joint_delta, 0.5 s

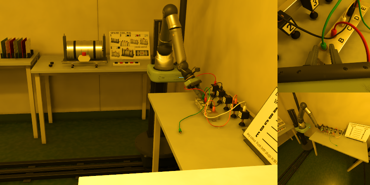R joints 10 35 18 128 -43 -25 6, 552 138 881, 54 46 -70, 65 -76 0, 28. Torso joints 524. Base. Camera 2217 -485 1545, -93 12 -35, 12 99 2

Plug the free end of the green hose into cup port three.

R552448531539449511540500 B500500500
